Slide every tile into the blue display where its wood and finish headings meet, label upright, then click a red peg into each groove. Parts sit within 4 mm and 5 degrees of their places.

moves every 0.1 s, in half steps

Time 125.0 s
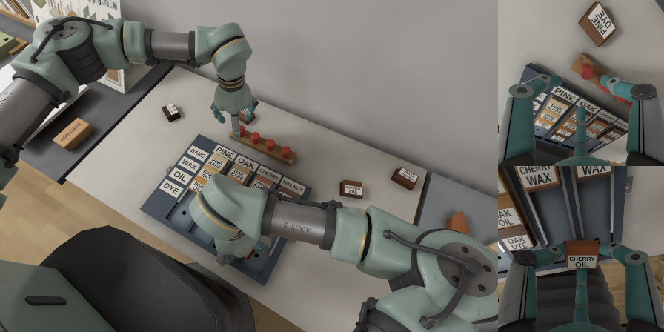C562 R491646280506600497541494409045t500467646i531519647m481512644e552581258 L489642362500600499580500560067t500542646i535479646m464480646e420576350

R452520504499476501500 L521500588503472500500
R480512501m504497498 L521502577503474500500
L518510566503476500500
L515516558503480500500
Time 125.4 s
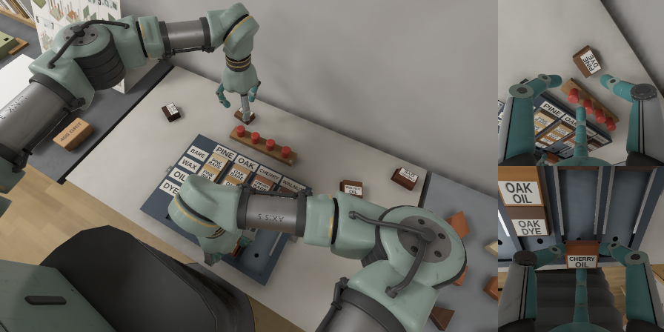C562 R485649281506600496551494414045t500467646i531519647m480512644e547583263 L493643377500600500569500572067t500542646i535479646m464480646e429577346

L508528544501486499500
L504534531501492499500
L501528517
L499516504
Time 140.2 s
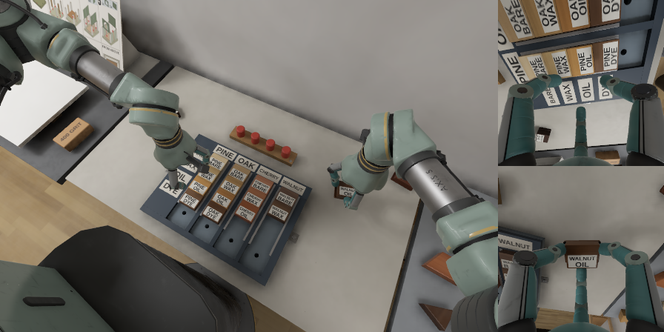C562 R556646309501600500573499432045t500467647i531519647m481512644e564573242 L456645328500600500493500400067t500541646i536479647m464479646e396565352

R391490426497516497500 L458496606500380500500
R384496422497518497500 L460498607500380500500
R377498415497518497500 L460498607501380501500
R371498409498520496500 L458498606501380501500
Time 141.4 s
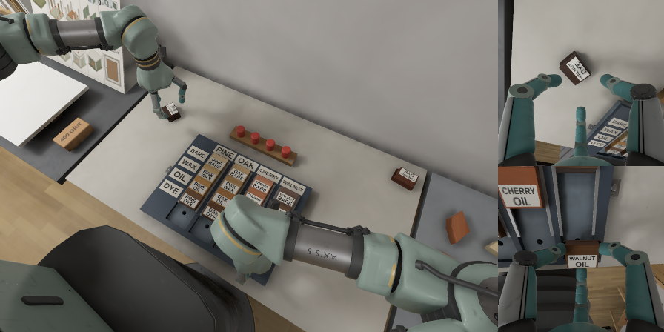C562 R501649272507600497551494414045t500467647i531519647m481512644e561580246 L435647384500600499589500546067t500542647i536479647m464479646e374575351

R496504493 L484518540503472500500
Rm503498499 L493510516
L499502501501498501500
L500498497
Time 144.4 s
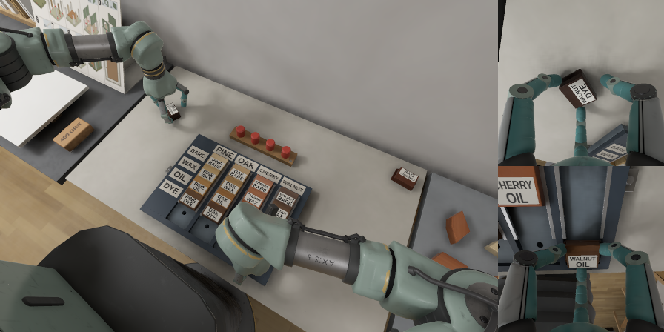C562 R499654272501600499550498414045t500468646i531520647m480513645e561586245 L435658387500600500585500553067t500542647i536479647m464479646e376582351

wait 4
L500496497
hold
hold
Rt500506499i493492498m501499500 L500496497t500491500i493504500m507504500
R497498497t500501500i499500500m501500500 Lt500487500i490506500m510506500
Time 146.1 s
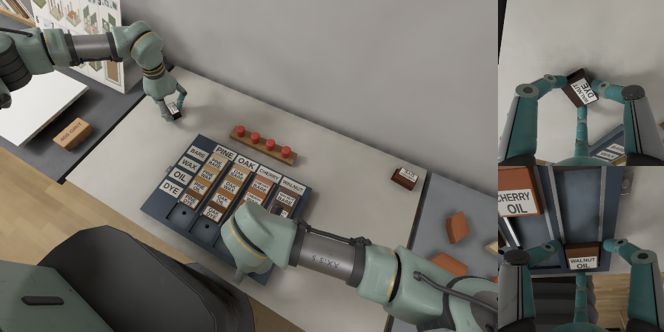C562 R500654273500600500546500411069t500457646i540523647m467520646e562586243 L435658387500600500585500553047t500526645i531485646m470485646e376581351

R531496546501498501500i499500500 Li484506495m515506495
R539496561501490501500i497499500m499501500
R545496569500488500500i495498500
R545498572500488500500
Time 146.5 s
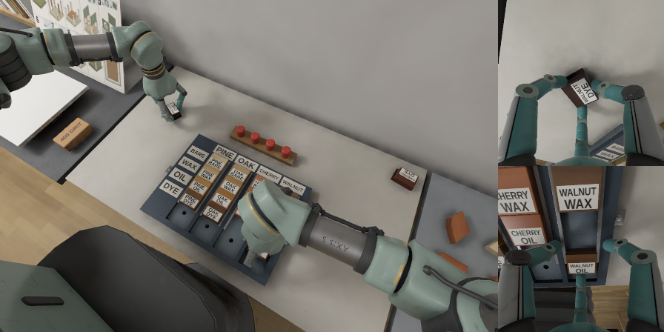C562 R507654284500600500548500412069t500459646i539523647m464521646e562584243 L435658387500600500585500553046t500526645i530485646m470485646e376581351

R539498564i497498500
R531498554
R521498536
R512498519
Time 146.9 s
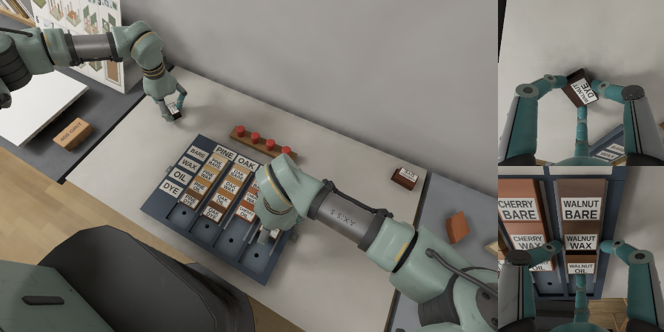C562 R513654294500600499551500414067t500459646i536521647m464521646e561582245 L435658387500600500585500553046t500526645i530485646m470485646e376581351

hold
R503498500
hold
Rm500499500 Li484505495m516505495
Rm501499500
R500494497 L501492496
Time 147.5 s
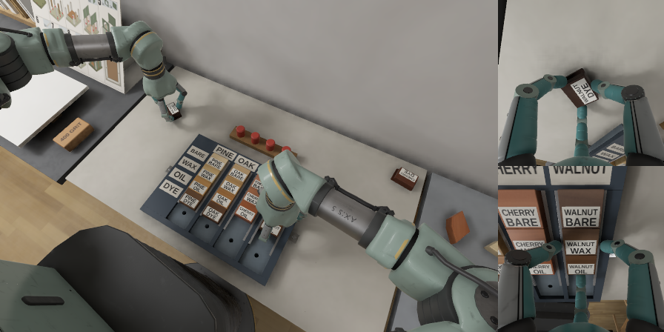C562 R513654296500600500551500414068t500459646i536521647m463521647e561582245 L435658387500600500585500553046t500526645i530485646m470485646e376581351

R504474498 L503474491
R516450501500506500500 L507450484500504500500
R547432511500536500500e513470480 L521430460500520500500
R583432520500570500500 L539428429500542500500
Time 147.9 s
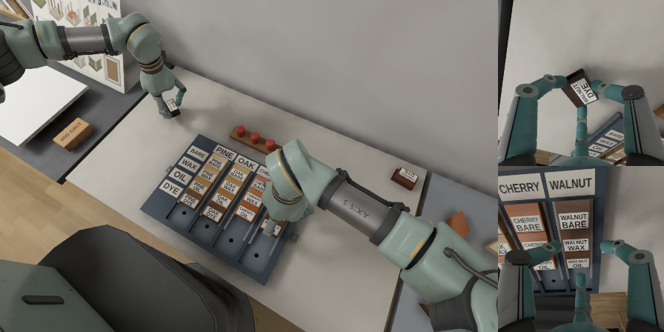C562 R518646297500600500541500409067t500459646i536521647m464521647e562578244 L437650384500600500588500548046t500526645i530485646m470485646e375578351

R618452529500600500500 L556446399500564500500
R638476534500612500500 L568470380499580499500
R648494538500618500500 L574488372499588499500
R648498540501618499500 L575496367498590496500e553488508
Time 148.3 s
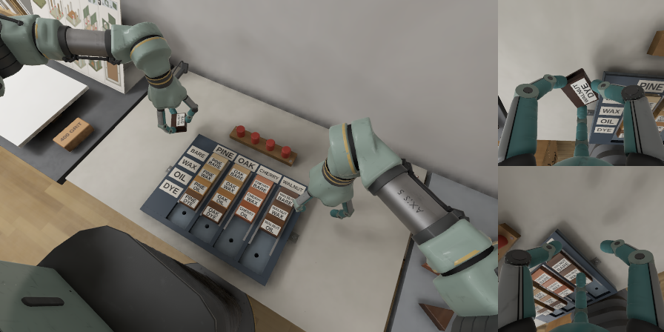C562 R542642304499600500474500403067t500459646i536521647m464521647e566577238 L449645363501600500600499502046t500526645i530485646m470485646e378574352

R644498539500614497500 L574498369498590496500
R634498535500606497500 L572498367498588496500
R613498529500580497500 L572498367500588497500
R587498521501550499500 L572496367500590497500
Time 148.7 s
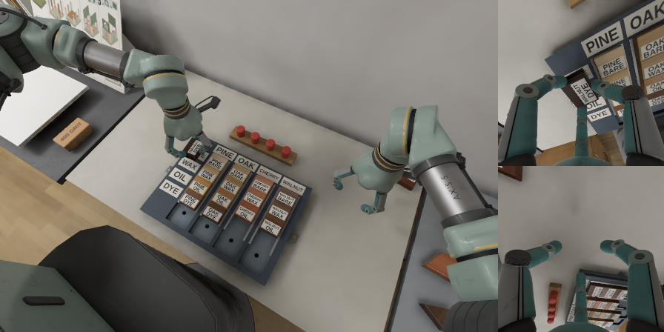C562 R565642310499600499424499435067t500459646i536521647m464521647e565579239 L462645340502600499586497449046t500526645i530485646m470485646e390571353

R550496511501522499500 L572496367500590497500
R520496505 L572496367501590496500
L572498367501590496500
L572498367501590496500i483504495m516504495
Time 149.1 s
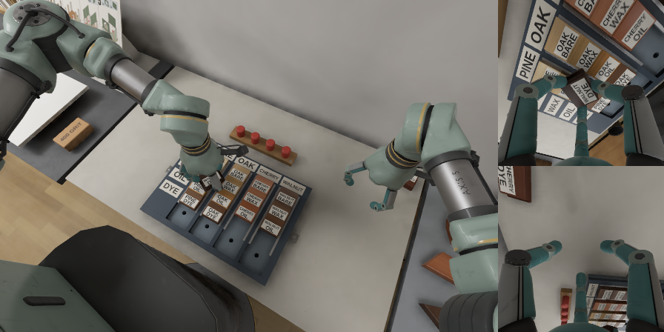C562 R569642311499600500421500439067t500459646i536521647m464521647e564579240 L475645317503600498546497411046t500526645i530485646m470485646e410570352

L572498367501590496500
L572498367500588494500
L572498367501588496500
L572498370503588494500
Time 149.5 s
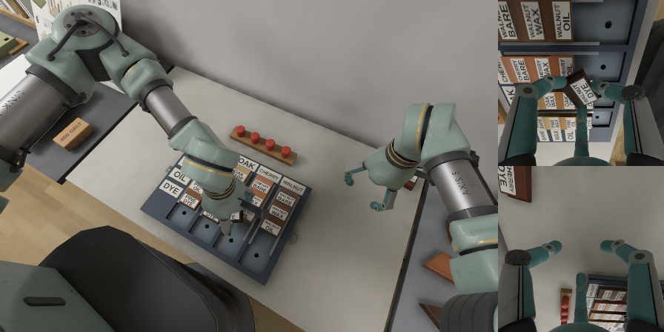C562 R570642311500600500421500439067t500459646i536521647m464521647e564579240 L488645294504600497493498400046t500526645i530484646m470485646e434568344

L569500373503584494500
L564504382503576494500
L551512405501554496500
L535518431500530497500
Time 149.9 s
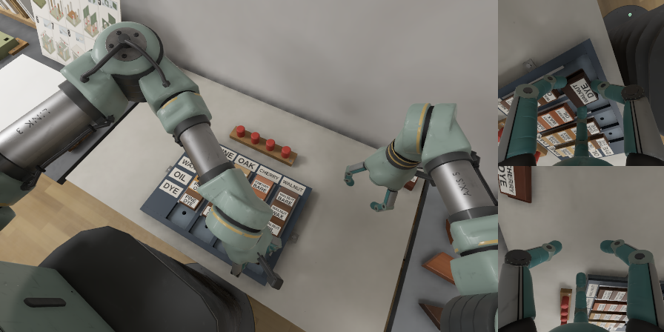C562 R570642311500600500421500439067t500459646i536521647m464521647e564579240 L498647276505600497455500411046t500526645i530484646m470485646e454567331

L517518461m517504495
L505512483
hold
hold
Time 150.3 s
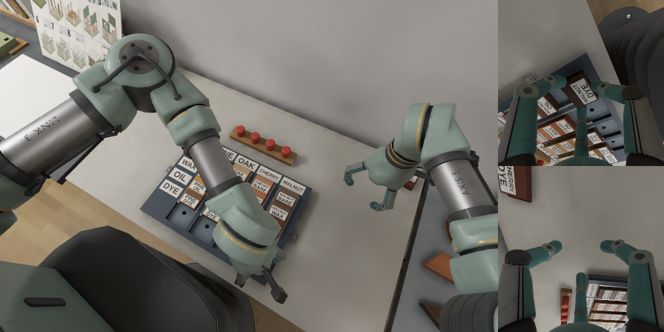C562 R569642311500600500421500439067t500459646i536521647m464521647e564579241 L501649271506600496451500413046t500525645i530484646m470484646e458569327

hold
hold
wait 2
R494496500 L496498502
hold
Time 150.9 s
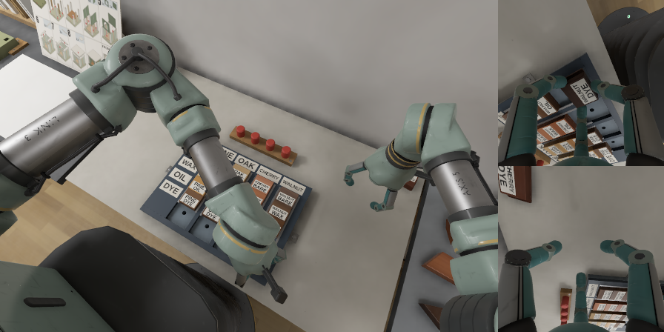C562 R570642311500600500421500439067t500459646i536521647m464521647e564579241 L501649271506600496451500413046t500525645i530484646m470484646e458569327

L494498500t500495498
hold
hold
hold
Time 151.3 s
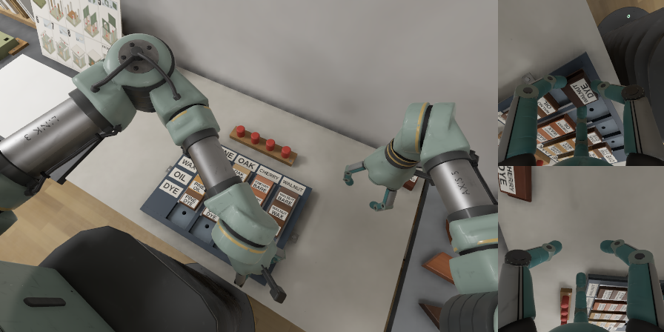C562 R569642311500600500421500439067t500459646i536521647m464521647e564579241 L501649271506600496451500413046t500525645i530484646m470484646e458569328

L497504500503502497500
L496510502504502493500
L496516502t500496499
L496514502501502496500
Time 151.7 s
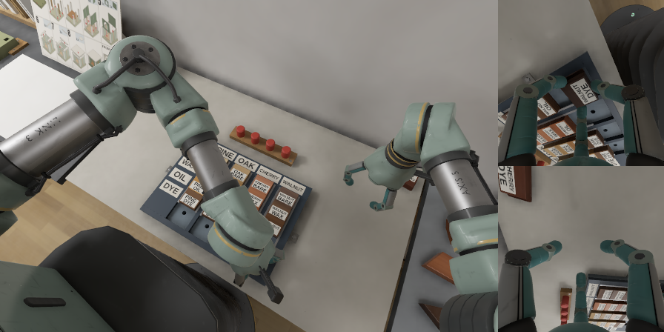C562 R569642311500600500421500439067t500459646i536521647m464521647e564579241 L501652272509600498450503413046t500526645i530484646m470484646e458570328

L494510500
L493504502
L490502502501500501500
L489500503
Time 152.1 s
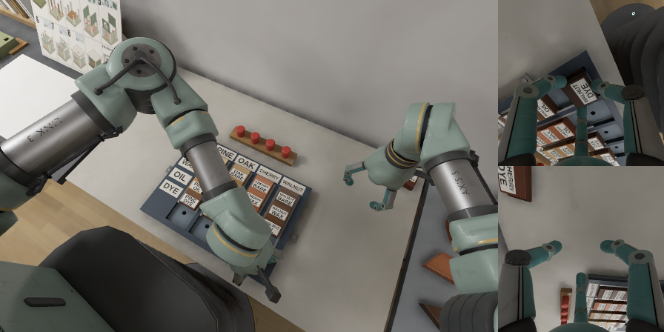C562 R569642311500600500421500439067t500459646i536521647m464521647e564579241 L500653272509600498450503414047t500526645i530484646m470484646e458571328

L493502502503500506500
L497504500506500508500
L499506499506500511500
L496506499
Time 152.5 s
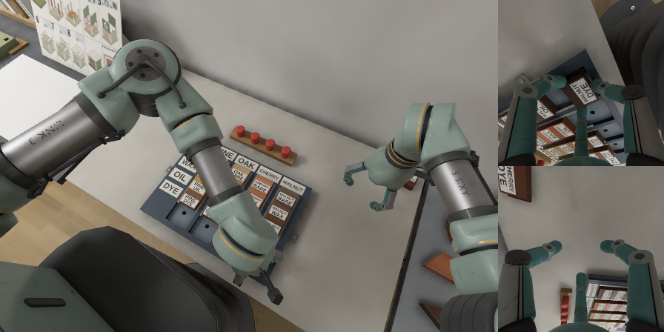C562 R569642311500600500421500439067t500459646i536521647m464521647e564579241 L500654272505600501449503414047t500526645i531484646m470485646e460571326

L496504499
L494502500501500501500m517504495
hold
hold
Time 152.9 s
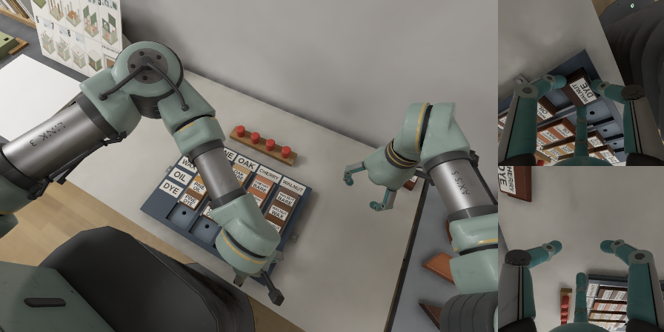C562 R569642311500600500421500439067t500459646i536521647m464521647e564579241 L500655272503600502449503414047t500525645i531484646m470484646e460571325

hold
L496498502t500498499i491503498m508502498
Lt500501500i499500500m500501500
L496496502t500502500i501499500m499499500
Lt500503500i502498500m497498500
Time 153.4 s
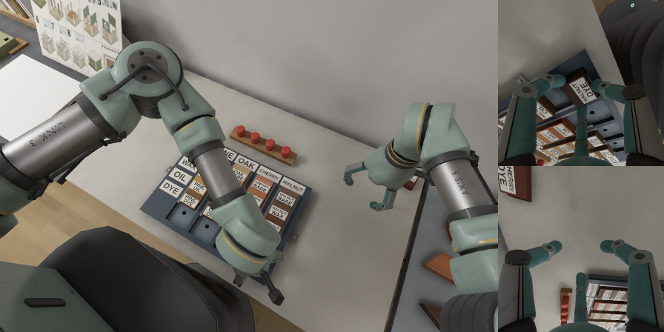C562 R569642311500600500421500439067t500459646i536521647m464521647e564579241 L500655272503600502449503414049t500527645i533484647m470485646e460571325

Lt500504500i502498500m496497500
L499498501t500511500i505496499m493495500
L502498504497506503500t500511501i505495499m496497500
L506496511497514506500t500509501i504496500
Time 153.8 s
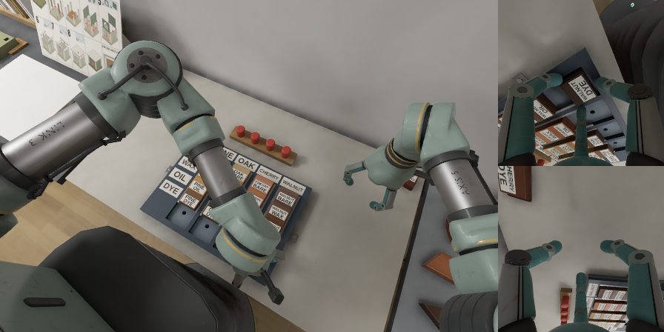C562 R569642311500600500421500439067t500459646i536521647m464521647e564579241 L500654273502600501449502414064t500536646i538480646m464480646e460571325

L509496520497512506500i499499500m500499500
L514496529t500502500
L521498542499498501500i497501500
L526498549500492500500t500501500
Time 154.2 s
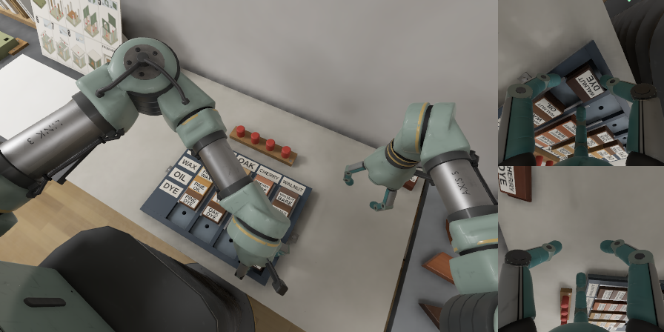C562 R569642311500600500421500439067t500459646i536521647m464521647e564579241 L502654277499600500445500417067t500541646i537479646m464480646e459570326

L528498549500490500500
L525498543500488500500
L518498531
L509498520501494499500
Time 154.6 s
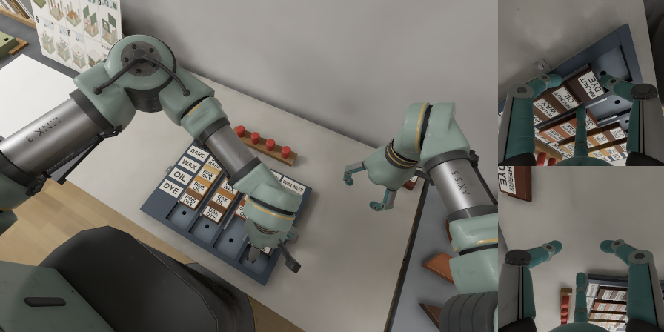C562 R569642311500600500421500439067t500459646i536521647m464521647e564579241 L507654285499600500449499414067t500541646i536479646m464480646e458570328

hold
hold
hold
L497478500t500500501i497502500m503502500
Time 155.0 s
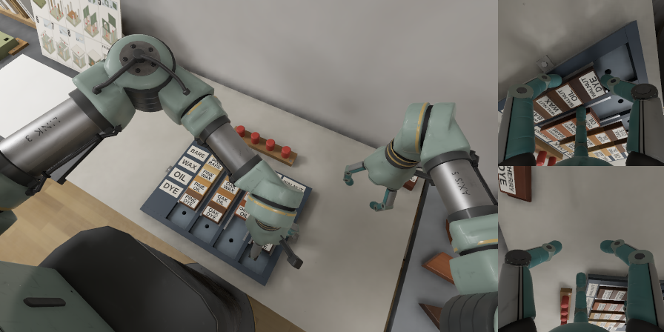C562 R569642311500600500421500439067t500459646i536521647m464521647e564579241 L508654286500600500451500413067t500542646i536479646m465480646e458570328

L499460499499496499500t500501500i490506500m510506500
L499448499499468499500i490506500
L496450499500440500500t500498499i496502500m503502500e490490507
L496452499500430500500t500492499i498501499m502501499e492490506
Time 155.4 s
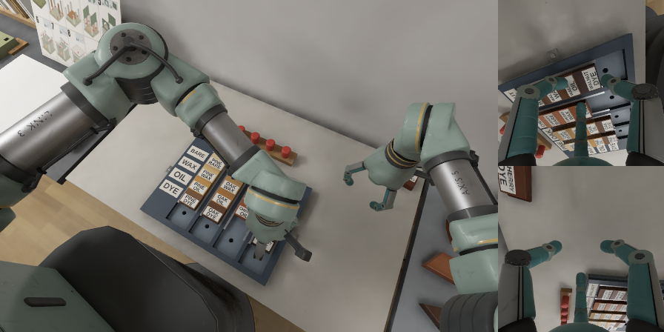C562 R569642311500600500421500439067t500459646i536521647m464521647e564579241 L508646286500600500471500404055t500542646i528484646m472484646e456566329

L496458499500440500500t500497500i497501500m502501500e492490506
L497470500500464500500t500491500i496502500m503502500e494490503
Lt500490501m503501501
Lt500496500i497502499m504502499
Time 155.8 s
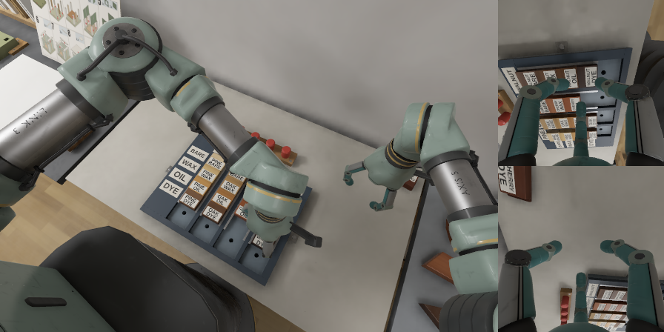C562 R569642311500600500421500439067t500459646i536521647m464521647e564579241 L508642286500600500492500400045t500533646i525485646m475486646e455564329

Lt500499500i499501500m501500500
L497496497500500500500t500498499i498502499m502501499
Lt500497500i501500501m499500501 B500499501
R496498499 Lt500497499i497502499m503502499 B500494510
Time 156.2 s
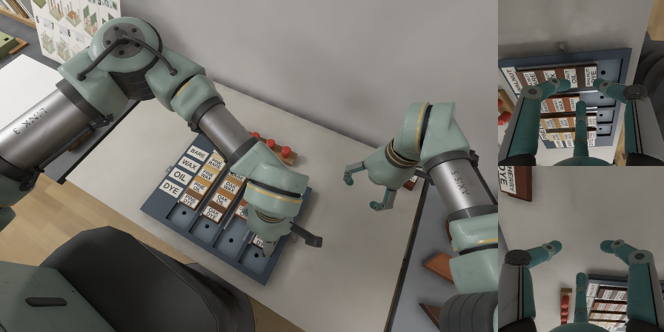C562 R569642312500600500421500439067t500459646i536521647m464521647e564579241 L508642286500600500492500400040t500529646i524487646m476486646e455564329

L497498500t500494498i492505497m508505497 B501484526
Lt500499500i498501500m502501500 B503473545
Lt500496500i496502499m504502499 B504465557
Lt500502501i506497502m495497502 B504461563
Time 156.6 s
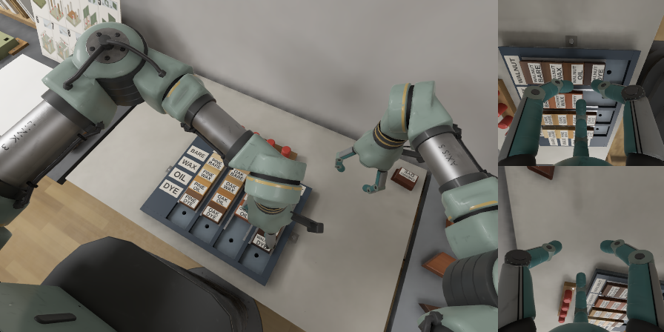C562 R566642323500600500430500429067t500459646i536521647m464521647e569579251 L509642291500600500506500400030t500526646i519489645m481489645e452564326

Lt500502501 B503463561
B503469552
B502478536
B501490517
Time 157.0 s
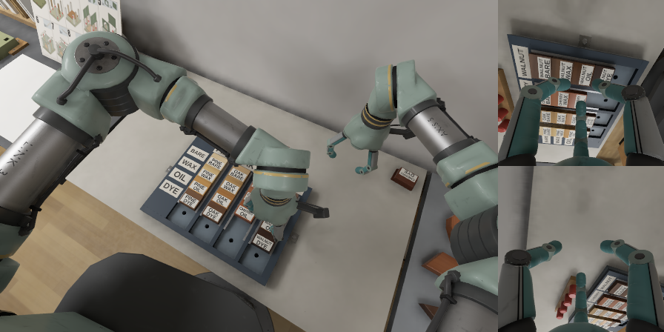C562 R562642334499600500440500420067t500459646i536521647m464521647e575579264 L510642294500600500519500402039t500528646i524487646m477487646e447564322

hold
hold
hold
hold
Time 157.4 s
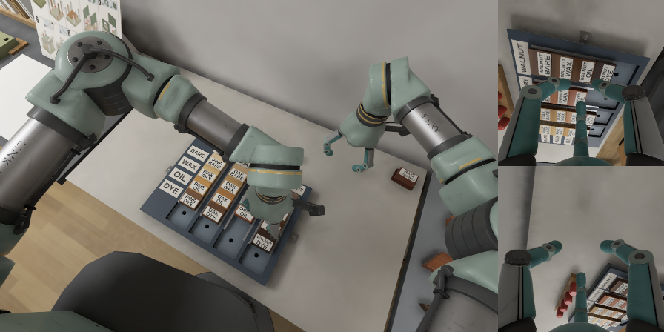C562 R561642335500600500440500420067t500459646i536521647m464521647e575579265 L509642294500600500519500402039t500528646i524487646m477487646e447564321

hold
hold
hold
hold
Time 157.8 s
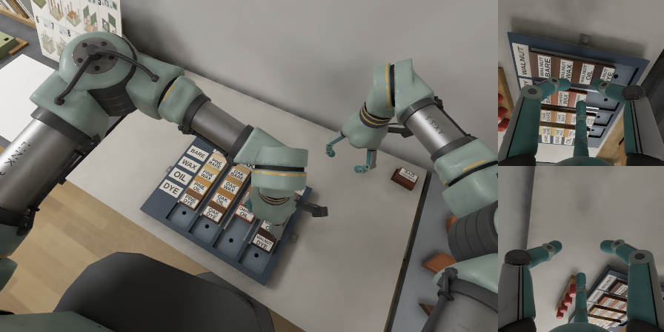C562 R562642334500600500440500420067t500459646i536521647m464521647e576579265 L510642294500600500519500402039t500528646i524487646m477487646e447564321

R517498494 L489498520500498500500
R546500489 L486498544500496500500
R584504483500502500500 L477498580500490500500
R607506480 L471496604500484500500
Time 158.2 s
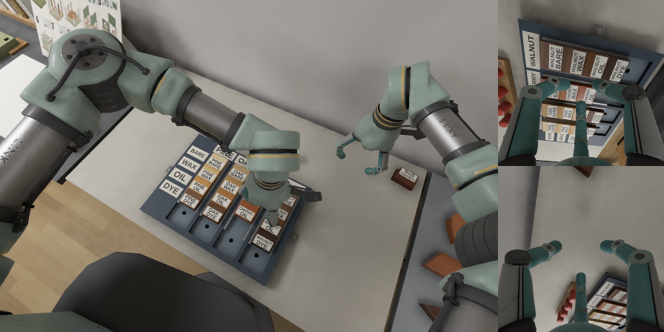C562 R571643333500600500440500420067t500459646i536521647m464521647e577579263 L507642303500600500522500403039t500528646i524487646m477487646e444564323

R625506478501502499500 L462496623500480500500
R631506475 L459496631501480499500
R628508475501502499500 L458498636501480499500
R617512475 L459498637501478499500
